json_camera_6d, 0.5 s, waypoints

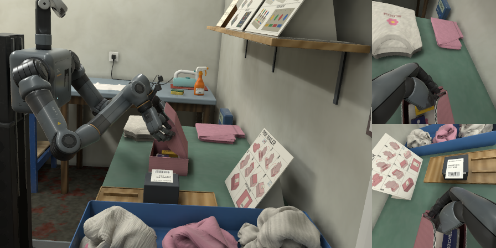R -60 36 1592, 65 49 58, 4 75 -66, 3, tips 15 34 124, 24 52 124, 6 56 125, -13 55 121. L -64 -21 1805, 67 70 -25, 0 -33 -94, 3, tips 15 -34 124, 24 -50 124, 6 -57 125, -14 -58 121. Base. Camera 626, 8 -96 -26
{"right": {"position": [-0.060, 0.036, 1.592], "rotation": [0.761, -0.452, -0.466, 0.036, 0.747, -0.664], "gripper": 0.003, "thumb": [0.015, 0.034, 0.124], "index": [0.024, 0.052, 0.124], "middle": [0.006, 0.056, 0.125], "ring": [-0.013, 0.055, 0.121]}, "left": {"position": [-0.064, -0.021, 1.805], "rotation": [0.741, -0.634, 0.222, -0.004, -0.335, -0.942], "gripper": 0.003, "thumb": [0.015, -0.034, 0.124], "index": [0.024, -0.050, 0.124], "middle": [0.006, -0.057, 0.125], "ring": [-0.014, -0.058, 0.121]}, "base": [0.000, 0.000, 0.000]}

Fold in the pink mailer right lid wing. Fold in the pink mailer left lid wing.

{"right": {"position": [-0.087, 0.057, 1.602], "rotation": [0.601, -0.650, -0.464, 0.245, 0.703, -0.668], "gripper": 0.000, "thumb": [0.024, 0.068, 0.110], "index": [0.023, 0.038, 0.119], "middle": [0.006, 0.046, 0.121], "ring": [-0.013, 0.052, 0.119]}, "left": {"position": [-0.091, 0.003, 1.807], "rotation": [0.580, -0.807, 0.114, -0.209, -0.283, -0.936], "gripper": 0.000, "thumb": [0.024, -0.067, 0.109], "index": [0.023, -0.037, 0.119], "middle": [0.006, -0.048, 0.121], "ring": [-0.014, -0.056, 0.120]}, "base": [0.000, 0.000, 0.000]}
